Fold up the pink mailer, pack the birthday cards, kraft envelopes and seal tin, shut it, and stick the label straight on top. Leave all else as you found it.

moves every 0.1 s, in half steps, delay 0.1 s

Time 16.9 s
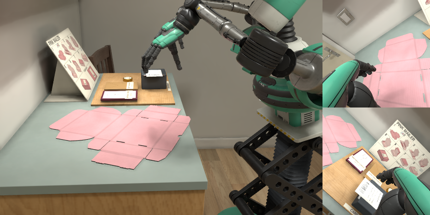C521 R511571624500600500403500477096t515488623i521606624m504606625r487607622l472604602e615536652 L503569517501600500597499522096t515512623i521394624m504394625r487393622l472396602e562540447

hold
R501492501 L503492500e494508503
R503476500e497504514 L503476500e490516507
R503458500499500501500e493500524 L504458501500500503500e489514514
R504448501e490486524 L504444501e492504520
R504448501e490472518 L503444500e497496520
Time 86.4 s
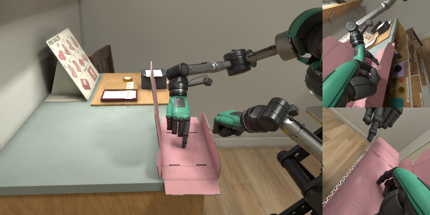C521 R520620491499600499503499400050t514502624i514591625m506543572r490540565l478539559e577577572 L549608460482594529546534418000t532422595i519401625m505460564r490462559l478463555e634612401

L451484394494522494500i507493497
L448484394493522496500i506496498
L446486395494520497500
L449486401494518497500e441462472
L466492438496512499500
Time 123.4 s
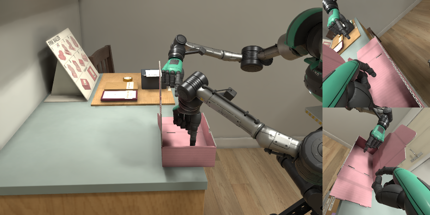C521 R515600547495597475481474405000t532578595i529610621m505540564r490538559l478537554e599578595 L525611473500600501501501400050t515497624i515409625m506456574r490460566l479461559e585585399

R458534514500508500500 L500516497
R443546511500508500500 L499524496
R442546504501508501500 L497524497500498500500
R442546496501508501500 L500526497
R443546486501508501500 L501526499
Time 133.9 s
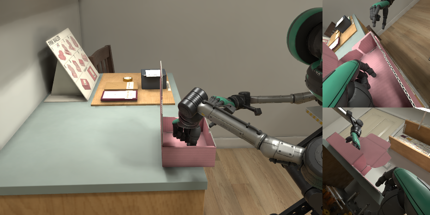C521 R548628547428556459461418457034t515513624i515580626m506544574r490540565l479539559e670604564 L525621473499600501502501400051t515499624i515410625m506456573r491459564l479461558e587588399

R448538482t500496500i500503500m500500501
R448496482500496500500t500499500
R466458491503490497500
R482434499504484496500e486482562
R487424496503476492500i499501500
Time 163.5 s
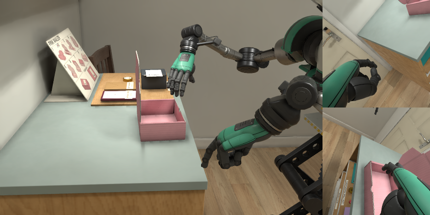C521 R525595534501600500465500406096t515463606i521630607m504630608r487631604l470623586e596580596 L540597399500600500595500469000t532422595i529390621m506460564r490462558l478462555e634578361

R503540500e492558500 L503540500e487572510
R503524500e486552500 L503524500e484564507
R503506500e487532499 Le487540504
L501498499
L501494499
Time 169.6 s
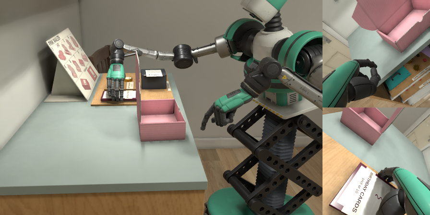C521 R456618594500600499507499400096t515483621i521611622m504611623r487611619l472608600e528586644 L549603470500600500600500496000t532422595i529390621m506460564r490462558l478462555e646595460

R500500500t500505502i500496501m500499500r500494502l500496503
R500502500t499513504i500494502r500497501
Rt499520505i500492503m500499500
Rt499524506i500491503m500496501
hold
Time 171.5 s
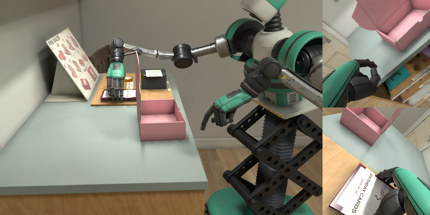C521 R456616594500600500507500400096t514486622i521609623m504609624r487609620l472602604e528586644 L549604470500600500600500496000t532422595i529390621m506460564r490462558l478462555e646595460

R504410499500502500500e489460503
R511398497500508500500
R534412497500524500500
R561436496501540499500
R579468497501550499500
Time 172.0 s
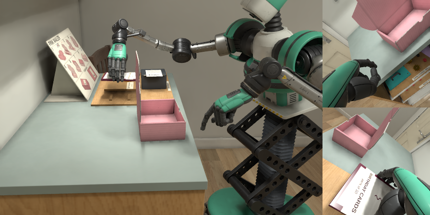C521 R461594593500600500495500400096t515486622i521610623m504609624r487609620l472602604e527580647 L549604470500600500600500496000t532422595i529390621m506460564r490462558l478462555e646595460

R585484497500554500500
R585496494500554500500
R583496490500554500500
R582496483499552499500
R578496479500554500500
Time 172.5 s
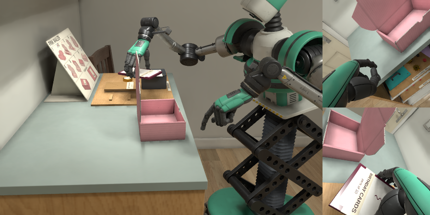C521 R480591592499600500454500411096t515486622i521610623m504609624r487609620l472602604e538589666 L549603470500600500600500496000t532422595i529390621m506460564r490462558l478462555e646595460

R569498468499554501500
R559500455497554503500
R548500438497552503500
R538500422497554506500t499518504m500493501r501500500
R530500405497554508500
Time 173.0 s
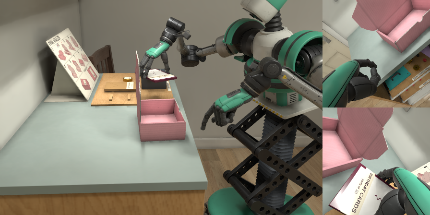C521 R498591581496600499416496446096t515486622i521610623m504609624r487609620l472602604e539591666 L549603470500600500600500496000t532422595i529390621m506460564r490462558l478462555e646595460

R523500393497552511500
R516502385496544513500
R513504385496536513500
R509510390497526511500
R504512394497516508500e494484398
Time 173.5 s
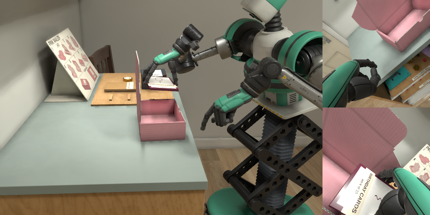C521 R502592553486599498402486483096t515486622i521610623m504609624r488610620l472602604e528591635 L549604470500600500600500496000t532422595i529390621m506460564r490462558l478462555e646595460

R500514398499508507500e499480414
R499514400499502507500e497462426
R499516400499500507500e494444435
R497514407497500506500e496436442
R497508441e500458463
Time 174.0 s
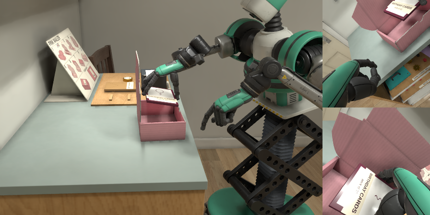C521 R502596526480598499403480489096t515486622i521610623m504609624r488610620l472602604e527583613 L549604470500600500600500496000t532422595i529390621m506460564r490462558l478462555e646595460

hold
hold
hold
Rt501517504r499499501
hold
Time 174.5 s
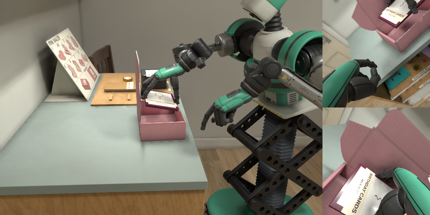C521 R502596521479598498403479489096t515486622i521610623m504609624r488610620l472602604e527578608 L549603470500600500600500496000t532422595i529390621m506460564r490462558l478462555e646595460

R499512499
R497532497500500503500r500497501
R497548497500500500500
R499552499500500494500
R497550500501500490500
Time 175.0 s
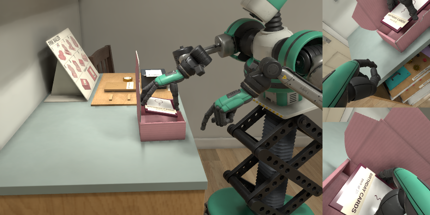C521 R502602521479598498403479489096t516486622i521610623m504608624r487609620l472602604e528580608 L549603470500600500600500496000t532422595i529390621m506460564r490462558l478462555e646595460

R497550500501500487500
R499544501501500487500e503514503
R499540501501500484500e503510503
R499534501501500484500t499518504
R500534500501500484500
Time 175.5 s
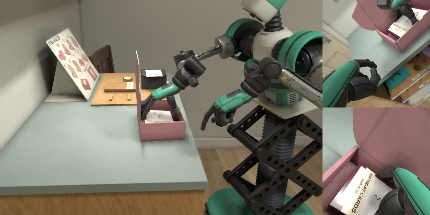C521 R501615521492600499401492489096t516486622i521609623m504608624r487609620l472602604e529585609 L549603470500600500600500496000t532422595i529390621m506460564r490462558l478462555e646595460

R500528500501500487500t499509503i500495502m500497501r500499500
Rt501500500i500499500m500499500r500499500
R497500500t500500499i500501499m500501499r500501499l500501499
Rt500499499i500502499m500502499r500502499l500502499
Rt500497499i500503498m500504498r500503499l500503498
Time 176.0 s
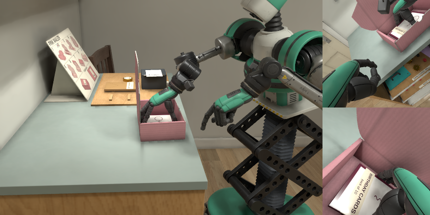C521 R501620521498600500401498489096t515484621i521610622m504608624r487609620l472602603e530587609 L549603470500600500600500496000t532422595i529390621m506460564r490462558l478462555e646595460

Rt501496498i500507496m500505497r500504498l500503498
R500500500t501494497i500508496m500506497r500502499l500502498
Rt501495496i500508495m500507497
Rt501494496i500504497m500507497l500501499
Rt500493496m500508497
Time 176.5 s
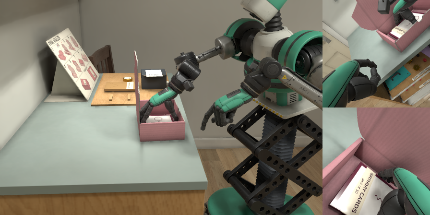C521 R501620521499600500401499489096t516485621i521615620m504610623r487613618l472603603e530587609 L549604470500600500600500496000t532422595i529390621m506460564r490462558l478462555e646595460

Rt497492496i500502498
Rt501491496m499508497
Rt498491496i501503498m499509497
Rt502492498i500490504m499504499r500496502l499505497
Rt501498500i500488505m500501500r500491503l499502499
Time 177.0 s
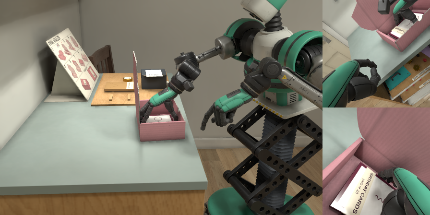C521 R501620521499600500401499489096t513485619i521613621m504610622r487612618l473601604e530587609 L549603470500600500600500496000t532422595i529390621m506460564r490462558l478462555e646595460

Rt502503501m500499500
Ri500495502m500502500
R500494500i500497501r500496501
R500486500t500503501
R500476500499500501500t499501500i500497501m500502499r501497501
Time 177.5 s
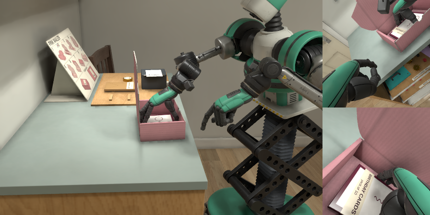C521 R501619521498600500401498488096t516484620i521607624m504608624r487606621l472602604e530587609 L549604470500600500600500496000t532422595i529390621m506460564r490462558l478462555e646595460

R497470500499500504500t499499500i500499501
R497460500499500510500t500498500i500496502m500500501r500499500l500499501
R500448500499500521500i500506497m500503499r500509497l500509494
R506436500497500528500i500507497r500510497
R510430501497500531500t500498499i500509496m500503498l500505497e489468503
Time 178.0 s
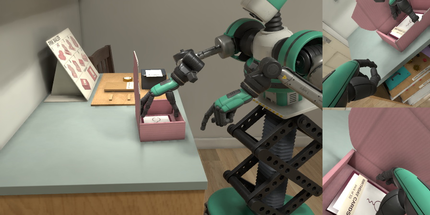C521 R500611521491600499401491489096t515484620i521603625m504609624r488605621l472603603e529584608 L549603470500600500600500496000t532422595i529390621m506460564r490462558l478462555e646595460

R514430514499500527500t500495498i500510495m500505498r500505497l500504497
R520430537499500516500i500509495
R518442569i501507496e479464558
R511460602501500493500e477470590
R501478623503498486500i500504497e486488613
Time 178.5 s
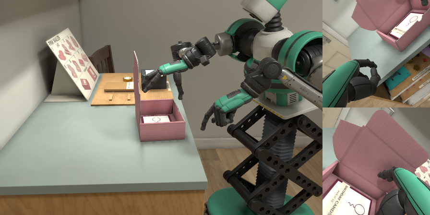C521 R504593530472596496405472489096t515479618i521611622m504615621r488615616l472611597e525576614 L549604470500600500600500496000t532422595i529390621m506460564r490462558l478462555e646595460

R497486630504492482500i500504497e497504627
R493490632504482482500i500504497e510506640
R490492629506468480500i500504497e527506651
R486494624507458482500i500504497e545500656
R484494617507454484500i500504497e559496644
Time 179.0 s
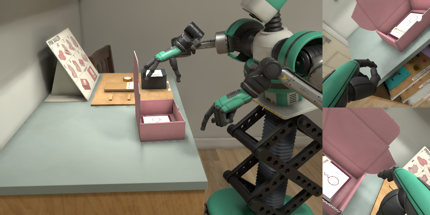C521 R503590560485599497404485476096t515479618i521611622m504615621r488615616l472611597e526576648 L549604470500600500600500496000t532422595i529390621m506460564r490462558l478462555e646595460

R479498609506450486500i500504497e568498627
R472500602504448487500i501504497e569494606
R459500598503448489500i501504497
R449500593503448492500i500504497
R438500588501448496500i500504497
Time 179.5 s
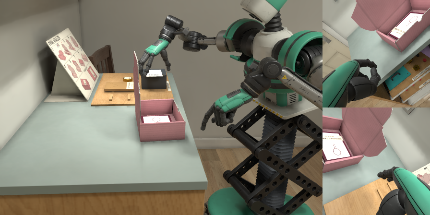C521 R497590587498600499423498437096t515479618i521611622m504615621r488615616l472611597e542574678 L549604470500600500600500496000t532422595i529390621m506460564r490462558l478462555e646595460

R429504582501448499500i500504497
R421506579501446499500i500504497
R418508576500446500500i500504497
R414508575500446500500i500503497
R414508575501446501500i501503497
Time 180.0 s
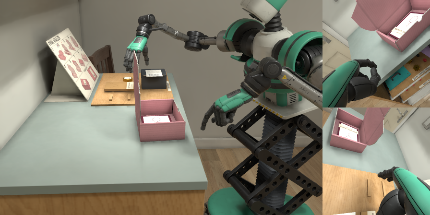C521 R478591608501600500460500409096t515479618i521612622m504615621r488615616l472611597e545574681 L549603470500600500600500496000t532422595i529390621m506460564r490462558l478462555e646595460

R419508569501450501500i501504497e446484435
R431506561501456501500i500504497e446468432
R438504557501462501500i500504497
R458504540501472501500i500504497
R480500517i500504497
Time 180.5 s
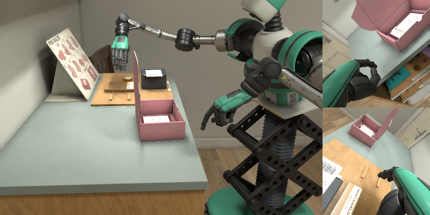C521 R457592626501600499503499400096t515479618i521611622m504615621r488615616l472611597e532570664 L549604470500600500600500496000t532422595i529390621m506460564r490462558l478462555e646595460

R496500504i500504497
Ri500504497
Ri501504497
Ri501504497
Ri500504497
Ri500504497
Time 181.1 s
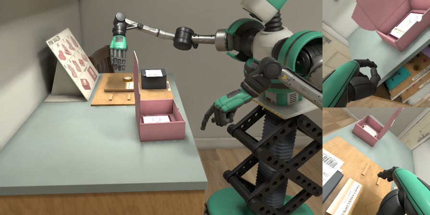C521 R456593628500600500506500400096t515479618i521612622m504615621r488615616l472611597e530567660 L549603470500600500600500496000t532422595i529390621m506460564r490462558l478462555e646595460

Ri500504497
Ri500504497
Ri500503497
Ri500503497
Ri501504497
Ri501504497
Ri500504497
Ri500504497
Ri500504497
Ri500504497
Ri500504497
Ri500504497
Ri501504497
Ri501504497
Ri500504497
Ri500503497
Ri500503497
Ri500504497
Ri500504497
Ri500504497
Ri501504497
Ri501504497
Ri501504497
Ri500504497
Ri500504497
Ri500504497
Ri500504497
Ri500504497
Ri500504497
Ri500504497
Ri500503497
Ri500503497
Ri501504497
Ri501504497
Ri500504497
Ri500504497
Ri500504497
Ri500504497
Ri500504497
Ri500504497
Ri501504497
Ri501504497
Ri500504497
Ri500504497
Ri500503497
Ri500503497
Ri500504497
Ri500504497
Ri501504497
Ri501504497
Ri500504497
Ri500504497
Ri500504497
Ri500504497
Ri500504497
Ri500504497
Ri501504497
Ri501504497
Ri500504497
Ri500503497
Ri500503497
Ri500504497
Ri500504497
Ri500504497
R500518500i501504497
R497556500i501504497
R493590501500498500500i501504497
R493602501i500504497
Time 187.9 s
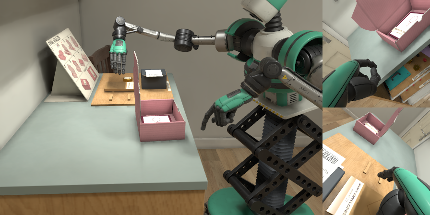C521 R456600627500600500506500400096t515479618i521611622m504615621r488615616l472611597e530570661 L549603470500600500600500496000t532422595i529390621m506460564r490462558l478462555e646595460

R496590501i500504497
R499566501i500504497
R500540500i500504497
R500518500i500504497
Ri500504497
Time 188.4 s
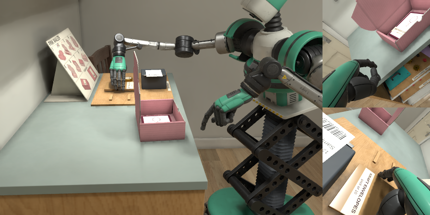C521 R454618627500600500507500400096t515479618i521612622m504615621r488615616l472611597e531577660 L549603470500600500600500496000t532422595i529390621m506460564r490462558l478462555e646595460

Ri501505496
Rt500506503i500490503m500494503r500496503l500491506
Rt500512506i500483504m500488505r500490505l500486508
Rt500512506i500492503m500487504r500488504l500487507
R501500501t501501500i500501500m500489502r500489502l500496502
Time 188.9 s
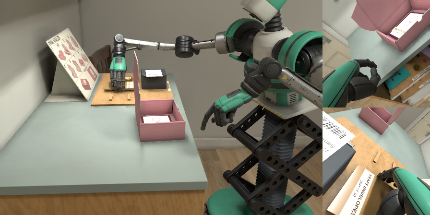C521 R454618627500600500507500400096t514481620i521605624m504607625r488608620l473598605e531578660 L549603470500600500600500496000t532422595i529390621m506460564r490462558l478462555e646595460

Rt501503500i500502499m500499500r500495501l499504498
Rt500514505i500497501m500499500r500498501l499506497
Rt499523507i500494501m500499500
Rt499523508m500497501
Rt500521507i500494502
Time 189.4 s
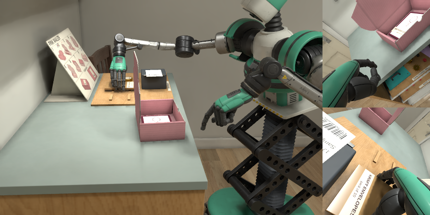C521 R455617628500600500506500400096t515482620i521606624m504604625r488604621l473596606e531577660 L549603470500600500600500496000t532422595i529390621m506460564r490462558l478462555e646595460

Rt500513505i500497501m500498500r500499500
hold
hold
hold
Rt499516505i500495501
R499500499
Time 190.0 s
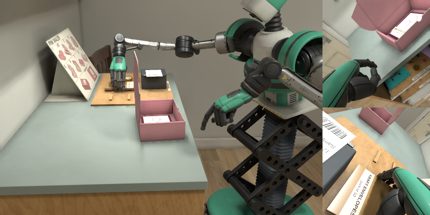C521 R455617628500600500507500400096t515482621i521606624m504604625r487604621l473597606e531577660 L549603470500600500600500496000t532422595i529390621m506460564r490462558l478462555e646595460

Rt500518505i500494501
hold
hold
R500500500t499519505i500494502m500497501r500498501
R501494499
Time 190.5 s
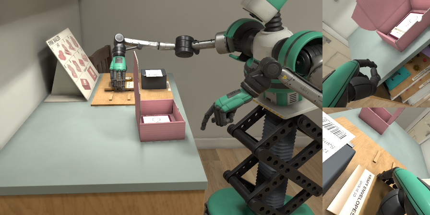C521 R454617628500600500507500400096t515482621i521606624m504604625r487604621l473597606e531577660 L549603470500600500600500496000t532422595i529390621m506460564r490462558l478462555e646595460

R500484500t499521506i500492502m500496501
R500460500
R500434500t501523505i499491502m500495500
R501410499t502517503i500496501m500493500l499501500e492458497
R504398496500502500500t501510501i500499500r500499500l499500500e493454499
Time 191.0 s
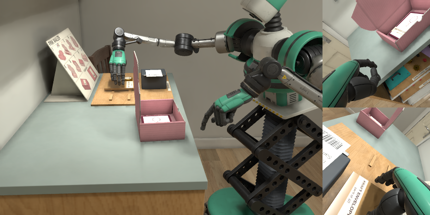C521 R454610628500600500507500400081t514501626i521594627m504600626r488602622l473597606e530575660 L549603470500600500600500496000t532422595i529390621m506460564r490462558l478462555e646595460

R513420487500510500500t500492498i501506498m500498500r500497499l500497501e506478517
R513464487i500502497m500497499r500491499e508498520
Rt500492497i500501497r500496500
R500502500t500499499i500501498r500495500
Rt500502499i500500499
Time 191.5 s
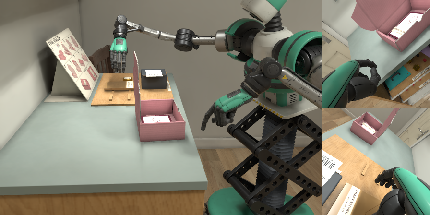C521 R456595626500600500502500400078t515499624i521592626m504593625r488596622l473594607e531570662 L549604470500600500600500496000t532422595i529390621m506460564r490462558l478462555e646595460

Rt500506500i500498500m500498500r500498500
R501502501t500507501i500496501l500501500
R499512504500498500500t500497500i500504499m500505500r500506499l500505498
R496522510500496500500t500482497i500517496m500517498r500516497l500510495
R494528511500496500500t500476494i500522494m500521496r500519496l500516490
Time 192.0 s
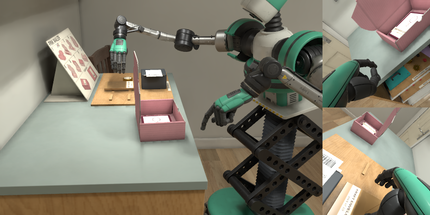C521 R456596626500600500503500400073t515504625i521592626m504593625r488595621l472596606e531570662 L549603470500600500600500496000t532422595i529390621m506460564r490462558l478462555e646595460

R494528511500496500500t500481494i500517495m500516496r500515496
R497526511500496500500
R497526511500494500500l499503498
R496526513
R494528511500496500500
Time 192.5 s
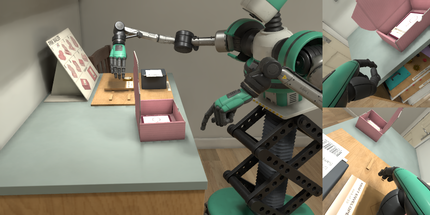C521 R455604629500600500507500400096t515479618i521615619m504615621r488615617l472612597e530571661 L549603470500600500600500496000t532422595i529390621m506460564r490462558l478462555e646595460

R496532507500496500500
R499534504
R500538503
R500538503
R501538501
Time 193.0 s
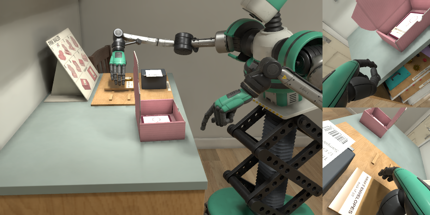C521 R454613631500600500509500400096t515479618i521615619m504615621r488615617l472612596e530574659 L549603470500600500600500496000t532422595i529390621m506460564r490462558l478462555e646595460

R500534500
R500520500
hold
hold
Rt500504502i500494503m500496502r500497502l500497502
Rt500510505i500489505m500490504r500492505l500492506
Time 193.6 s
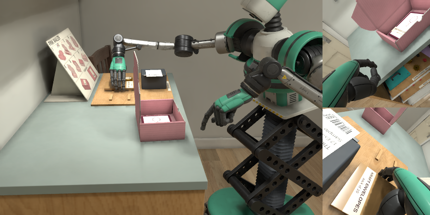C521 R454618631500600500509500400096t515479618i521615619m504615621r488615617l472612596e530576659 L549603470500600500600500496000t532422595i529390621m506460564r490462558l478462555e646595460

Rt500512505i500486505m500488504r500488505l500490506
Rt500507503i500499500m500489503r500488503l501491506
Rt501504501i500499500m500502499r500501500l500498501
Rt500512503i500497501m500503499r500499500l500501500
Rt499519504i500492503m500500499r500498501
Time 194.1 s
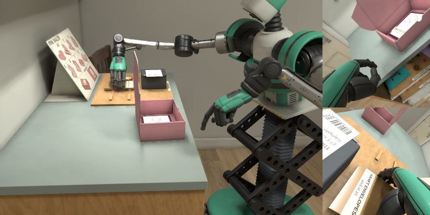C521 R454618631500600500509500400096t515482621i521608623m504606624r487606621l472601604e530576659 L549603470500600500600500496000t532422595i529390621m506460564r490462558l478462555e646595460

Ri500491503m500496501r500499500
Ri500489504m500495501
Rt499513503r501497501
Ri500488504r501497501
hold
R500502500
R500496500
R500478500
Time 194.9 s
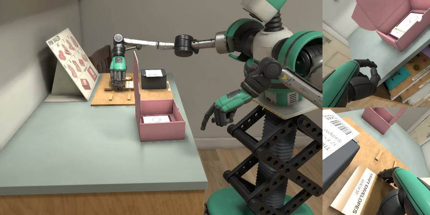C521 R454618631500600500509500400096t515486622i521609623m504608624r488608621l472603603e530576659 L549603470500600500600500496000t532422595i529390621m506460564r490462558l478462555e646595460

R500452500
R500422500
R503404497
R511398489500506500500e504464516
R524410476500516500500
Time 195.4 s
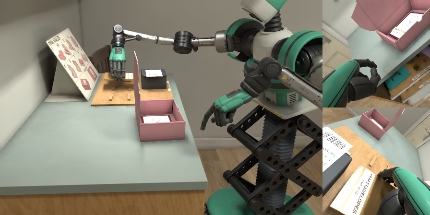C521 R454604631500600500509500400096t515486622i521609623m504608624r488608621l472603603e529571658 L549603470500600500600500496000t532422595i529390621m506460564r490462558l478462555e646595460

R541444462500528500500
R555478448500536500500
R567496436500542500500
R575498428500548500500
R582498421499552499500
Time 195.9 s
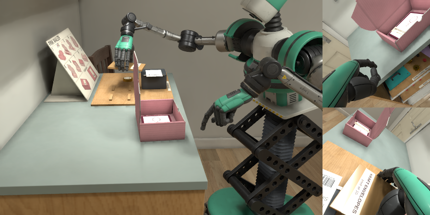C521 R465592620499600501484501401096t515487622i521609623m504608624r488608621l472603603e538573673 L549603470500600500600500496000t532422595i529390621m506460564r490462558l478462555e646595460

R585496418499552499500
R581496417497552500500
R576498415497554500500t499513502i499489503m501496501r500497501
R569498414499554501500e492496494
R559498410497552503500
